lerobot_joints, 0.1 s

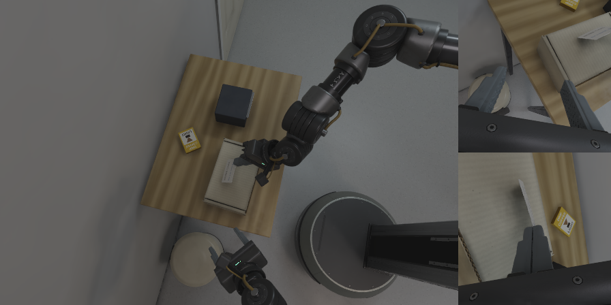R joints 77 17 -103 85 -42 -42 -128, 663 -73 142, 63 15 -76, 77 -2 64, 0. L joints 62 38 -69 97 -50 -28 -91, 636 158 195, 53 -41 -75, -61 -79 0, 70. Torso joints 887. Base. Camera 615 133 953, 10 -27 -96, -96 -27 -2
{"right_j1.pos": 77.1, "right_j2.pos": 17.2, "right_j3.pos": -103.2, "right_j4.pos": 85.4, "right_j5.pos": -41.7, "right_j6.pos": -41.8, "right_j7.pos": -128.1, "right_grip.pos": 0, "left_j1.pos": 61.8, "left_j2.pos": 38.1, "left_j3.pos": -69.2, "left_j4.pos": 97.4, "left_j5.pos": -50.0, "left_j6.pos": -27.9, "left_j7.pos": -91.1, "left_grip.pos": 63, "t1.pos": 886.8, "forward.pos": 0.0, "left.pos": 0.0, "turn_left.pos": 0.0}

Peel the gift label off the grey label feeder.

{"right_j1.pos": 77.2, "right_j2.pos": 17.4, "right_j3.pos": -103.2, "right_j4.pos": 85.8, "right_j5.pos": -41.9, "right_j6.pos": -41.9, "right_j7.pos": -127.9, "right_grip.pos": 0, "left_j1.pos": 61.8, "left_j2.pos": 38.1, "left_j3.pos": -69.2, "left_j4.pos": 97.4, "left_j5.pos": -50.0, "left_j6.pos": -27.9, "left_j7.pos": -91.1, "left_grip.pos": 63, "t1.pos": 886.8, "forward.pos": -0.1, "left.pos": 0.0, "turn_left.pos": 0.0}
